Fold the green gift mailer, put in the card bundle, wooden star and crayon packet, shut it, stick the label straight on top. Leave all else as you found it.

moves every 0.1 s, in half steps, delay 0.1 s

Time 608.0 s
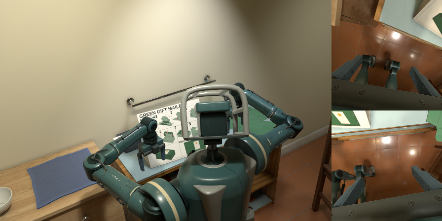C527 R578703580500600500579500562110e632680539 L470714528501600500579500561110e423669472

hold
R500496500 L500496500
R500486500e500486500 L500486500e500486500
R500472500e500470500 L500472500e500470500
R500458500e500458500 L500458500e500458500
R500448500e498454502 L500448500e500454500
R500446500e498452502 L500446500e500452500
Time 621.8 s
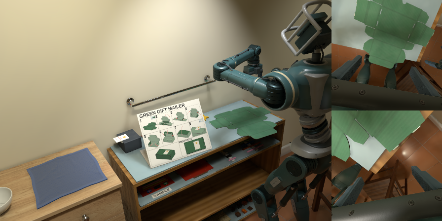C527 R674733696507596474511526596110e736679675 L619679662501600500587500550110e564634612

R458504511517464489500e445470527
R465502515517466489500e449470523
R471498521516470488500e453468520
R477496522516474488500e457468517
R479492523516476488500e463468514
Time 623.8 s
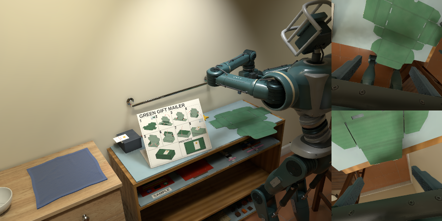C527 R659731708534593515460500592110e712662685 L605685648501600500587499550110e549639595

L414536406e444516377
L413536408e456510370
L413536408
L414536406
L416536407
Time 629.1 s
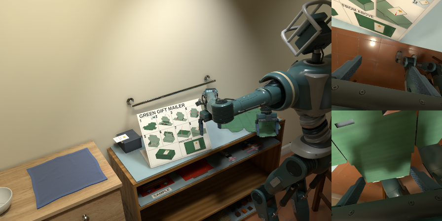C527 R632746624498592462600499492103e706697665 L547709587500600500587500550110e548641513

R384498497501558503500
R384500505499558502500
R385500515500556500500
R386500525502556501500
R386500539502558501500e430484474
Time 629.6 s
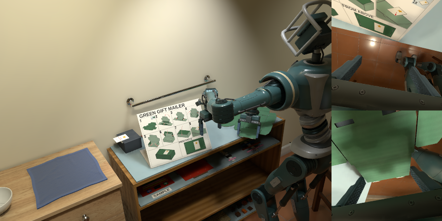C527 R602745626479592468583499444103e687699656 L546709587500600500587500550110e548641513

R390500548502558501500
R394500557502556501500
R406502556502552501500
R440504540502534501500
R478506520502514501510
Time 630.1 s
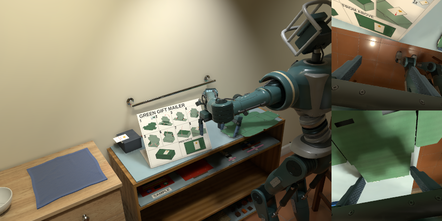C527 R578746638467592480551499414103e671693649 L546709587500600500587500550110e548641513

hold
hold
hold
R500498500
R500476500
R504456502500494500460
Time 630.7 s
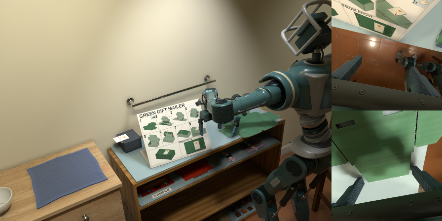C527 R577746639467592481549500413110e671693649 L546709587500600500587500550110e548641513

R520462501505472503460e514490528
R538482500512450507460e528496536
R550494500516438509460e537500536
R553496499515434510460e537500533
R550496500514434508460e535496532
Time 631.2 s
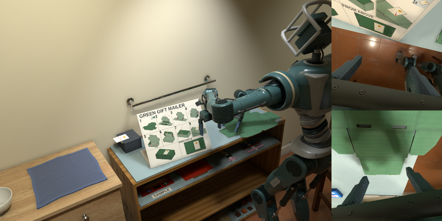C527 R584739639470593478573508432082e676692656 L547709587500600500587500550110e548641513

R550494500514434508460e531492530
R550494500516434509460e531490530
R552496501515434510460 L505502507502504501500
R552496501515434510460 L529510543504518500500
R552496501514434508463 L555516579510532499500
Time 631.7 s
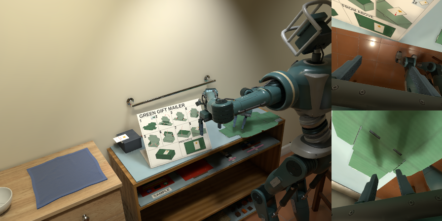C527 R599738638476594475597522492032e687690665 L547709588500600501588500548110e547641516

R552496501514434508500 L570520601510540499500
R551496502516434509500 L572520602512544499500e459522601
R551494502516434509500 L574520603513544498500
R551494502516434509500 L570518601513542498500
R549494501514434508500 L573522601513542498500
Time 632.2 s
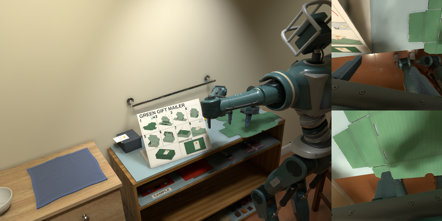C527 R611737638483596476585526545000e693687670 L564714611503600509599496517110e539646536

R549496501514434508500e528476524 L570522601513542498500
R549496501515436510500e530474525 L570524601514544499500
R551496502515436510500 L569526603515546497500
R551496502516434509500 L568530602515548497500
R550496504516434509500 L563532602514550494500
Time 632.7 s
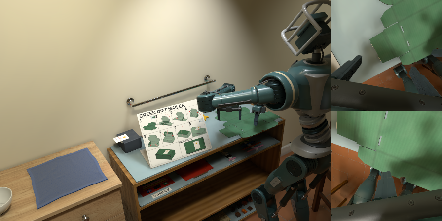C527 R624736639488597481543522588000e701681676 L583720637510598517597494477110e539654564

R548496503514434508500 L560536603514552494500e530528591
R548496503514434508500 L560538603516552495500e538526591
R548498503516434509500 L560538603517552493500
R548502503516436509500 L558540604517554493500
R545514501514442508500 L556540603517554493500
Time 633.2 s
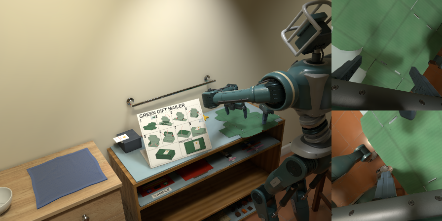C527 R637735639489599489484510598000e710676680 L600730663525594522576495435110e548662589

R538526502512448507500 L553538596516550495500
R524522502507468504500 L535524562511532497500
hold
hold
R498500499500500500500
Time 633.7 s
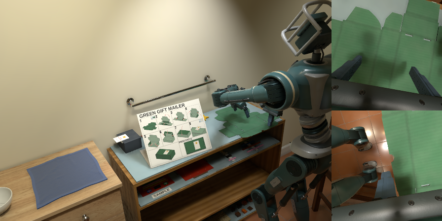C527 R645739639488599493450500587000e716674681 L612737682537591521550500413110e562669604

R500500500
hold
hold
L497502501
hold
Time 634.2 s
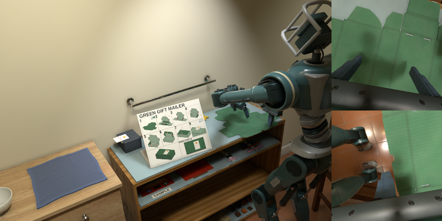C527 R645738639488599493450500587000e716674681 L611737681537591521550500413110e562669603

L500500500
hold
hold
R502528496500502500500 L500512500507502488500
R504552493 L503524499512502477500
R504542493498502499500 L502534496515502472500
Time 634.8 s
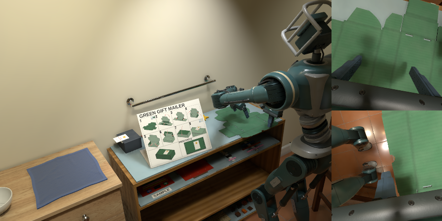C527 R645742639488599493451500587000e716675681 L611738681541588523549500413110e561670602

R501518498 L503530499517502473500
R499514502 L503528499515500476500
R498524504 L500524500511500483500
R494518511 L498520499506500489500
R491506516 L499514502
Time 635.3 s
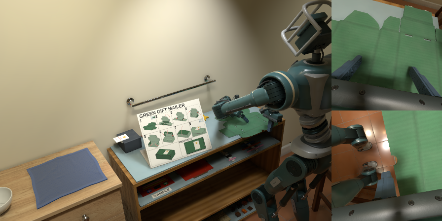C527 R645749639488599492451501587000e716679679 L611745681559574532548500413110e562683594

R492498514 L500514500
R494496511
R496488507e494488506
R496478507
R494470511
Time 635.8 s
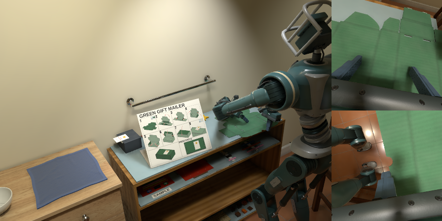C527 R644747641488599492451501587000e716678679 L611745681560573533548500413110e563683594

R491468516
R486468522
R482470529
R477474535
R475478539
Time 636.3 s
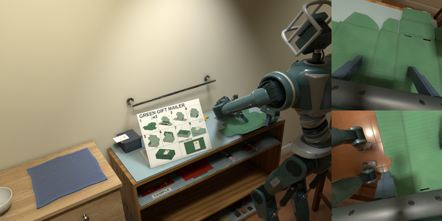C527 R643741644489599491451503587000e715674681 L611745682560573533549499413108e563683594

R474482540
R476488541
R475498543
R475508543
R479510539
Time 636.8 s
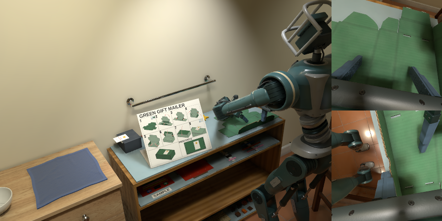C527 R637737653488599491451502587000e714670683 L611745682560573533549500413109e563683594

R481514535
R483518532
R485526528
R489532521
R493536517
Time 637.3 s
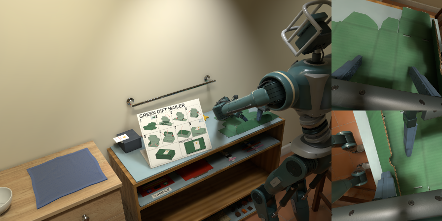C527 R633740660487599492451501587000e712671683 L611745682560573533549500413109e563683594

R498528508
R501520503 L505514496
R507502495
R512484486
R518472475e508484506
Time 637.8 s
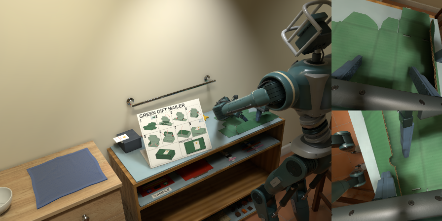C527 R633741660487599493451500587000e711671682 L611745682560573533549500413109e563683594

R522468468
R523470462
R524478460
R514488474
R507498490
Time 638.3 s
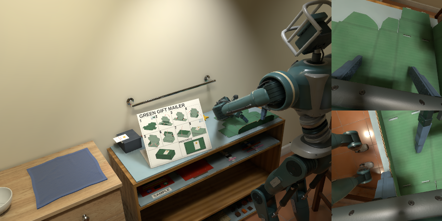C527 R638734651488599492451501587000e714669683 L611745682560573533549500413109e563683594

hold
hold
R500500500
hold
R504498500500502500500
R531490501498518499500
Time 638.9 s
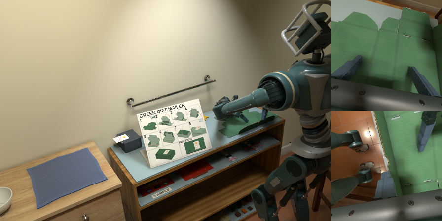C527 R639734651488599492452501587000e714669683 L611745682560573533549500413109e563683594

R558480502495536497500
R561486505490554497500
R546496511487568495500
R534504514485576494500
R529506513487576495500e543502491
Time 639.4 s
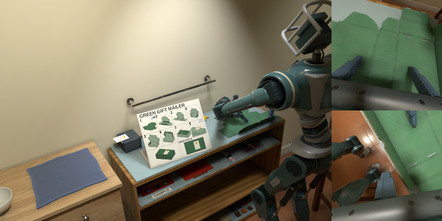C527 R651731652487599490493509599000e730669681 L611745682560573533549500413109e563683594

R528508515487576495500 Le501498503
R525508516487576495500
R525508516487576495500
R525508516487576495500
R525506516487576495500
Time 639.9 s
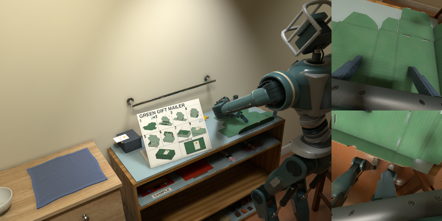C527 R658733655484598489558518580000e740670678 L611745682560573533549500413109e562682594

R524512515487570495500
R515536510491546495500
R505556512496518498500
R497546523
R492520541
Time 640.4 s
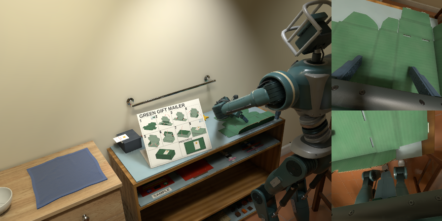C527 R662741658482598488585521548000e745673675 L611745682560573533549500413109e562682594

R485504549
R479500548
R472500539e473496513
R466502534
R458500523
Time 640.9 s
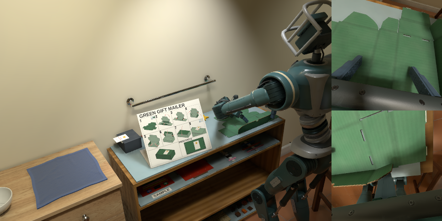C527 R658742669482598488585521549000e741672676 L611745682560573533549500413109e562682594

R455500512
R454500498
R456500485
R463500476
R471500469
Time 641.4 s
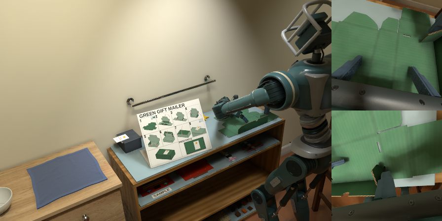C527 R647742671482598489585521549000e731675679 L611745682560573533549500413109e562682594

R483502468
R490502472
R495502484
R499500497
R506500519
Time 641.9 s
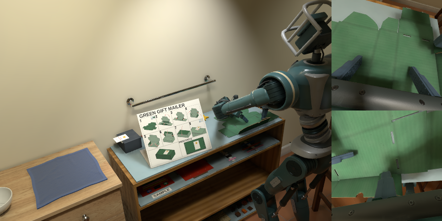C527 R643742664482598489585521549000e726677678 L611745682560573533549500413109e562682594

R515500540
R530498546
R542494545
R540494560503500495500e528474506
R531496582507500488500
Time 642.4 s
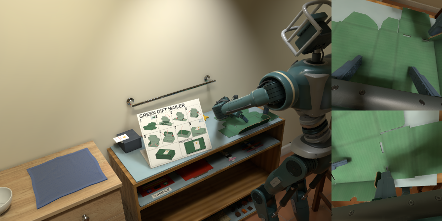C527 R648741672482598489585521549000e732675678 L611745682560573533549500413109e562682594

R510500601509500482500
R490506603509500482500
R476518599511500483500
R477530585511500483500
R484536551
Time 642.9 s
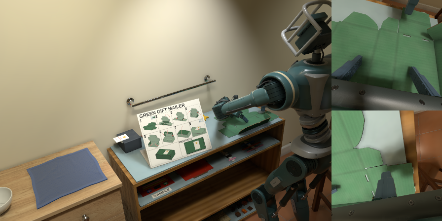C527 R650742696495600496587506550000e724671682 L611745682560573533549500413109e562682594

R491534518
R489522494
R483508489
R482498491
R488494493500500500500
